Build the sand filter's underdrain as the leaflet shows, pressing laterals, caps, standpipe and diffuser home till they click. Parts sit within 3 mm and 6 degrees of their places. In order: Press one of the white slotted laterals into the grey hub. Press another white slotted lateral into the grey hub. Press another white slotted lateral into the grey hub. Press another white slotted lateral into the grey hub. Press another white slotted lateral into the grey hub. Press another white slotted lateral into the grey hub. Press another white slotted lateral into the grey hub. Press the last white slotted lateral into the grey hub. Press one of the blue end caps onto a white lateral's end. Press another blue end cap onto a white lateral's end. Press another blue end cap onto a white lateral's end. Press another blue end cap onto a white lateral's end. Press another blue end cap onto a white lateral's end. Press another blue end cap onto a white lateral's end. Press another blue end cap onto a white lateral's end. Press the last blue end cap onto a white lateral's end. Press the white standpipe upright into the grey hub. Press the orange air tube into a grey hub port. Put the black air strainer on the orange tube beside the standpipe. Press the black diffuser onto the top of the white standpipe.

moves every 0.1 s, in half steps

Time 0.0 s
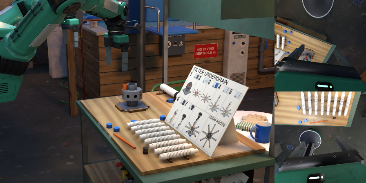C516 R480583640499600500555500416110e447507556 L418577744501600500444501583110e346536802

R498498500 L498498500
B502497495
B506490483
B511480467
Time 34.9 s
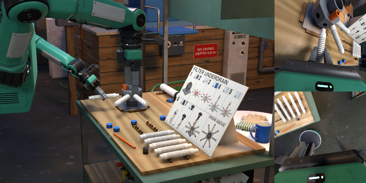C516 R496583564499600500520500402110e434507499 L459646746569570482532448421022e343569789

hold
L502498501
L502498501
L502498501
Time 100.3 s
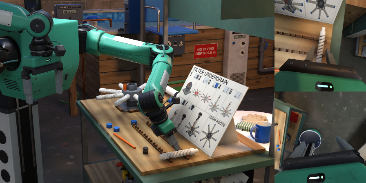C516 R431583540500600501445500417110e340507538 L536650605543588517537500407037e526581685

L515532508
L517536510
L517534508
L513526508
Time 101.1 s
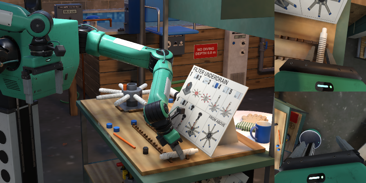C516 R431583541500600501445500417110e340507538 L541661607543588517537500407037e525586687

L498498502500500500463
hold
hold
hold
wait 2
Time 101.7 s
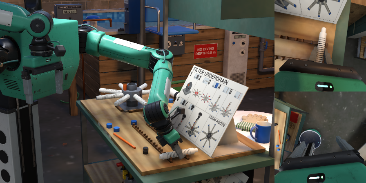C516 R431583540500600501445500417110e340507538 L541661607543588517537500407022e525586686

L501488504
L501474504
L499452504500502500500
L499434508498506500500
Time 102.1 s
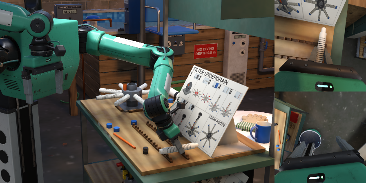C516 R431583541500600501445500417110e340507538 L541654607544588517536500407022e526583687

L505422520498522502500
L509414533496540503500
L510404547495556505500e528438601
Re506504499 L510396557495568507500e523432624
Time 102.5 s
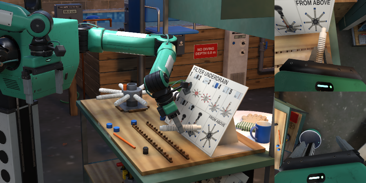C516 R431583540500600501445500417110e341507538 L543634615544590499504497400022e531572703

L508390561495574509500
L507390564495576509500
L505394568495578509500
L500408577497580508500
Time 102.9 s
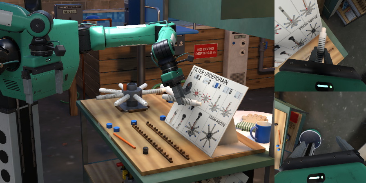C516 R431583541500600501445500417110e340508538 L544614627534591476455494411022e532561732

L496426585499580508500
L492442592499580506500
L487462601499580504500e459500613
L483478609500580502500
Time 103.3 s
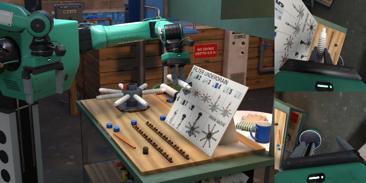C516 R431583541500600501445500417110e340508538 L542601649510592461410492458022e525559759

L477496616498580502500
L476512620498580502500
L475522625498578500500
L473526625498578500500
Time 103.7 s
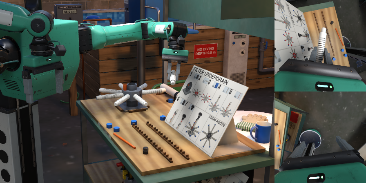C516 R431583541500600501445500417110e340508538 L537604675487591461401493515022e512564781

L472534623498578500500
L474540619496578501500
L477548616496578503500
L477554614498578502500
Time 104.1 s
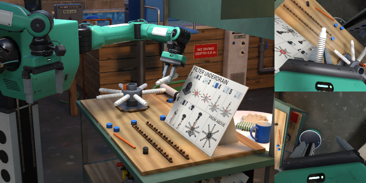C516 R431583541500600501445500417110e341508538 L532613700468590471426495567022e501566794

L478560608498578500500
L480566606496578501500
L482570603496578503500
L481574599497576505500
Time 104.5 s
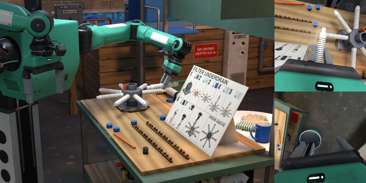C516 R431583541500600501445500417110e341508538 L528627723457590491475498597022e494567799

L483576597497574505500
L484572593496572503500
L487560581498562502500
L489548564500550502500
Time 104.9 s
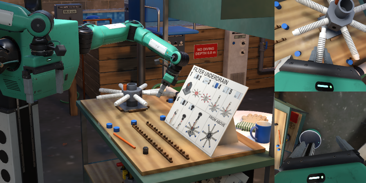C516 R431583541500600501445500417110e341508538 L526641739454589509519500598022e491567801

L494532545500536502500
L496520527500522500500
L496510515500512500500
L495504509500506500500
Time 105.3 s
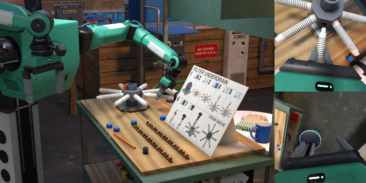C516 R431583541500600501445500417110e341508538 L525646746456588518538500593022e490567802

L495500505
L494498503
L494498501
hold
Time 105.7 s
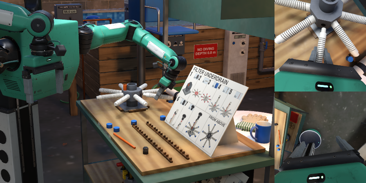C516 R431583541500600501445500417110e341508538 L524647747457588518538500592022e490567802

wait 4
L498498498
hold
L496498499
hold
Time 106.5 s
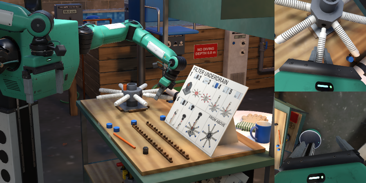C516 R431583541500600501445500417110e341508538 L524647747456588518538500592022e490567802

hold
L492498499498502498500
L486500498
L482500500
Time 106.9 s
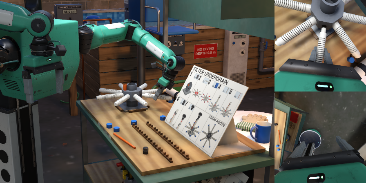C516 R431583541500600501445500417110e341508538 L523647746457589518539501592022e489567803

L482498504500500498500
L485498506
L485498506
L479498507
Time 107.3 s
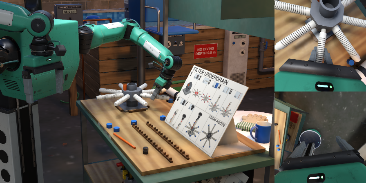C516 R431583541500600501445500417110e341508538 L520647748458589518540500592022e486566805

L473498508
Re506500499 L471502510e483502510
L473504510
L473506508
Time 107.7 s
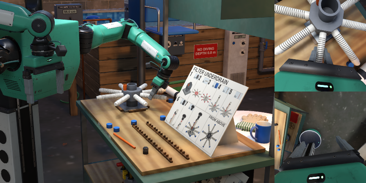C516 R432583541499600501444500417110e341508538 L517647749459589518540500592023e483566807

hold
L484502502
L495498497
L501496494
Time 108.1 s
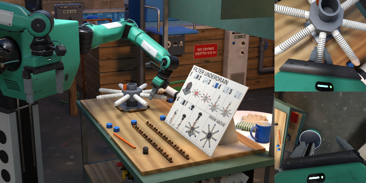C516 R431583541500600501445500417110e340508538 L517647749459590518539500592022e483566807

L503496494
L503496495
L503496496
hold
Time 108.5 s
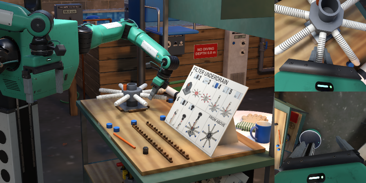C516 R431583541500600501445500417110e341508538 L517647749459589518539500592022e484566806

hold
L498498498
L492498499500500502516
L492498499
L492498499
